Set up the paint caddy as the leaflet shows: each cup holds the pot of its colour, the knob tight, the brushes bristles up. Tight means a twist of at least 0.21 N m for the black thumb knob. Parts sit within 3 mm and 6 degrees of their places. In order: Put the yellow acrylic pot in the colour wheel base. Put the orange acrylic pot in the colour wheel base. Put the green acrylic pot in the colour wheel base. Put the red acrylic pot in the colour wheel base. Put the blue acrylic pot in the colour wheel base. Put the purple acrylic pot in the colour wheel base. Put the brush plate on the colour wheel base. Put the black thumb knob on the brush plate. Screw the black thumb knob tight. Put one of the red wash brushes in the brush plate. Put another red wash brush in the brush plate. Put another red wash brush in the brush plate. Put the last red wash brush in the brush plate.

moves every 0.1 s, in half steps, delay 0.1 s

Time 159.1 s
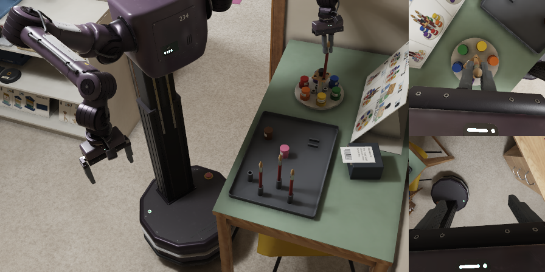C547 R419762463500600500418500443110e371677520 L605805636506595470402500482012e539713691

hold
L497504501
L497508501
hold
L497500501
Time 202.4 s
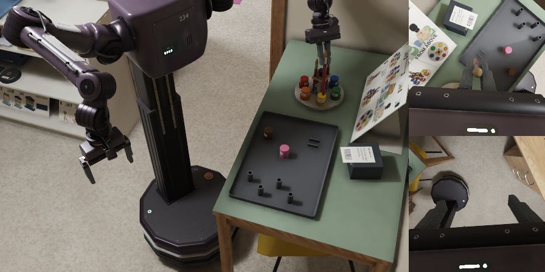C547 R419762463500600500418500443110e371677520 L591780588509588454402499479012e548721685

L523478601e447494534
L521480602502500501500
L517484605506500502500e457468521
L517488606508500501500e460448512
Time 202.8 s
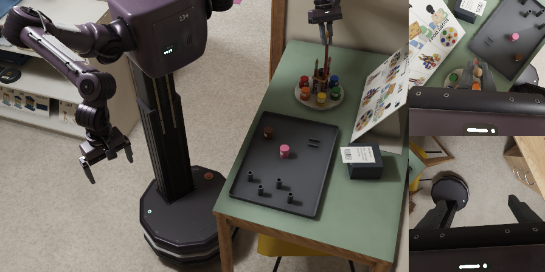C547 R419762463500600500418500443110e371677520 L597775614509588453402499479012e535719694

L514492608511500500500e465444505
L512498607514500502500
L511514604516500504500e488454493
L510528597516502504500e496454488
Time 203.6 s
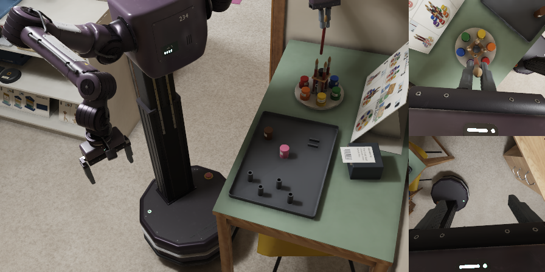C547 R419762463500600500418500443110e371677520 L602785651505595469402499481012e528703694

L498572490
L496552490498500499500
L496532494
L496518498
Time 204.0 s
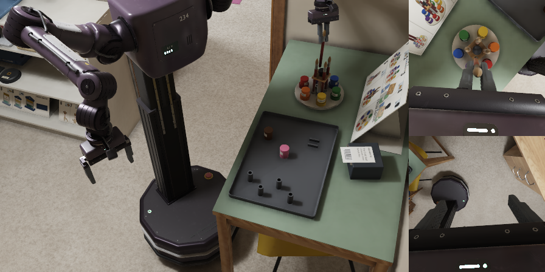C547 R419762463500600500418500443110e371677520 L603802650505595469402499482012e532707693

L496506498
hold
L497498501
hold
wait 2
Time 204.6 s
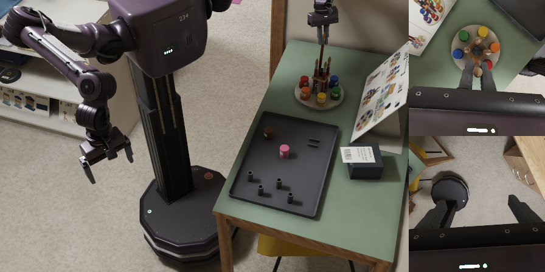C547 R419762463500600500418500443110e371677520 L603804650505595469402499482012e533708693

L496498498
L494498498
hold
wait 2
L497504501500502500500
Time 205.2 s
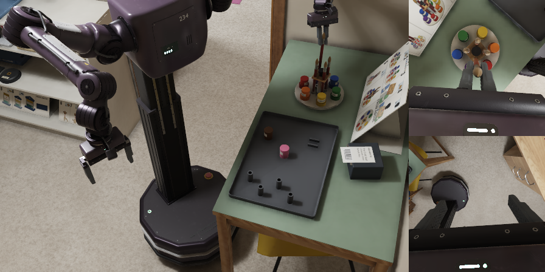C547 R419762463500600500418500443110e371677520 L602804649505595469402499482012e532708693

L497510501
L497514501501502498500
L499512502
L497514501
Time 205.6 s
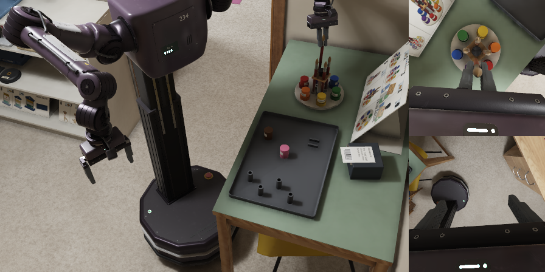C547 R419762463500600500418500443110e371677520 L602806649505595469401500483012e533708693

L497514501
L498508499
hold
hold
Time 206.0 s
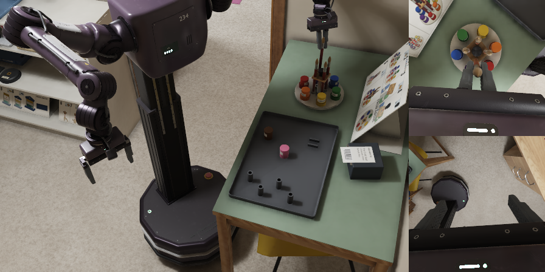C547 R419762463500600500418500443110e371677520 L602809649505595469401500483012e534709693

hold
L497514501
L497532501
L497548501
L497556501
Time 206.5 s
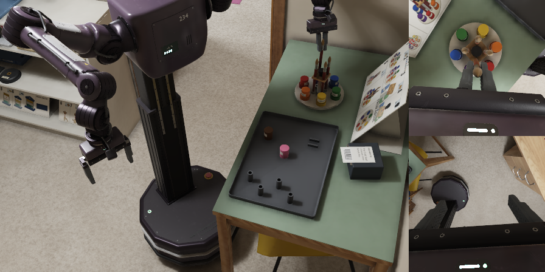C547 R419762463500600500418500443110e371677520 L602813649505595469401500483012e536710692

L497554501
L497546501
L497534503
L497524501
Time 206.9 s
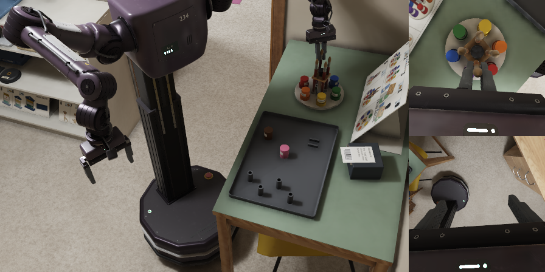C547 R419762463500600500418500443110e371677520 L602825649505595469401500483012e540713690

L497516501
L497514501500500500510
L497508501500500500509
hold
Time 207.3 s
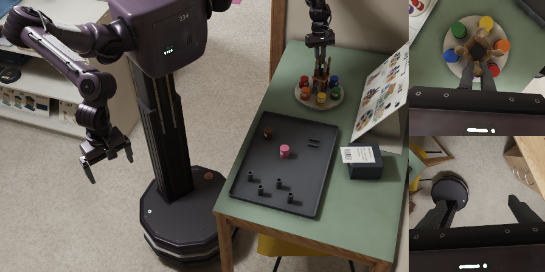C547 R419762463500600500418500443110e371677520 L602830649505595469401500483012e542715689

hold
hold
hold
hold
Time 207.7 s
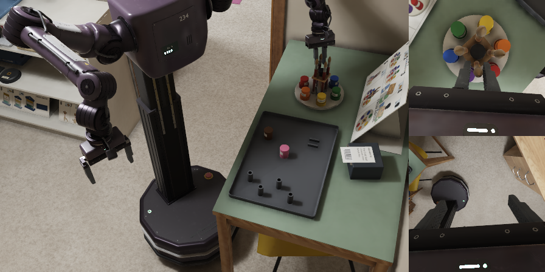C547 R419762463500600500418500443110e371677520 L602830649505595469401500483021e542715689

hold
L498486506e491502507
L496470509
L495454513
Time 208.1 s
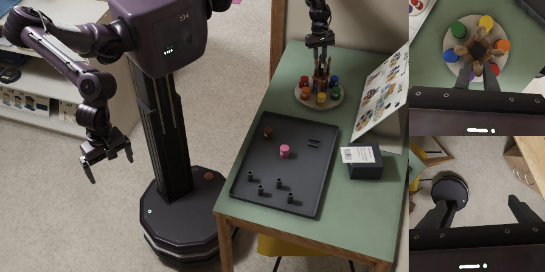C547 R419762463500600500418500443110e371677520 L602829650505595469401500483021e541715690

L492446518
L494448519
L495454517500500500540
L495460524500500500540
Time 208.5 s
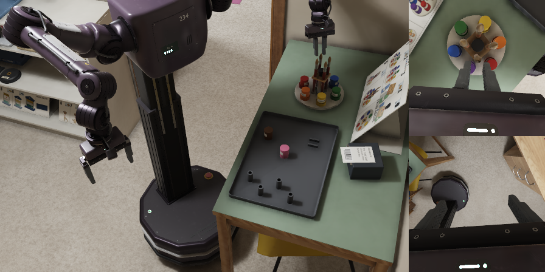C547 R419762463500600500418500443110e371677520 L602818653505595469401500483021e536711692

L492464529500500500540
L491468531500500500540
L491472527500500500540
L494480519500500500540
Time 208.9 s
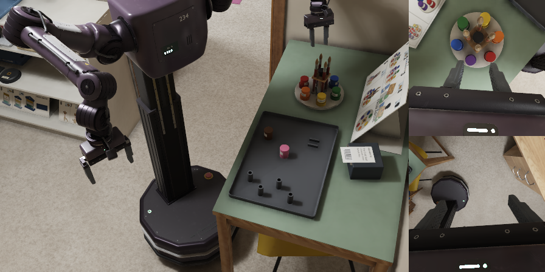C547 R419762463500600500418500443110e371677520 L601810659506595470401500483053e531707694

L495488511500500500540
L498494506500500500540
L497498501500500500532
hold
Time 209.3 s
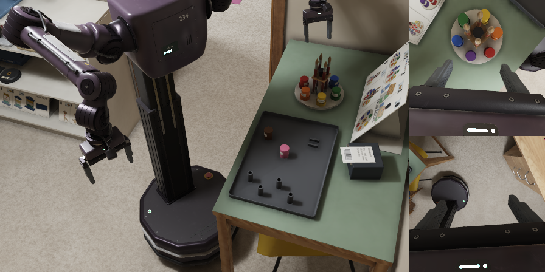C547 R419762463500600500418500443110e371677520 L600807662506595470401500483093e529706694

hold
hold
hold
hold
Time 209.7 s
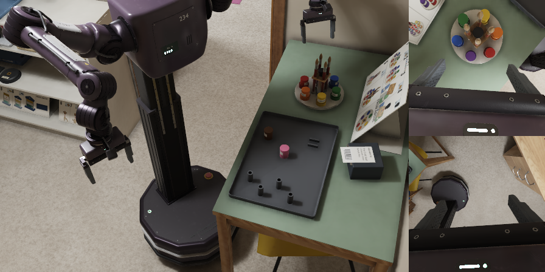C547 R419762463500600500418500443110e371677520 L600808661505595470401500483110e529706694

hold
hold
hold
hold
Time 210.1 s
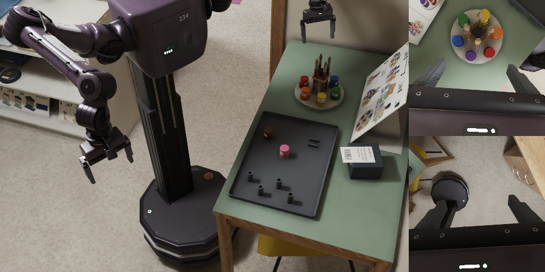C547 R419762463500600500418500443110e371677520 L600808661506595470401500483110e529706694

hold
hold
hold
hold
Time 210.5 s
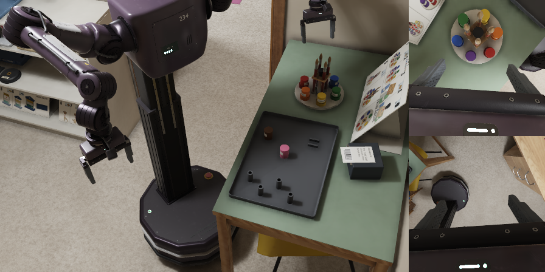C547 R419762463500600500418500443110e371677520 L600808661506595470401500483110e529706694

done
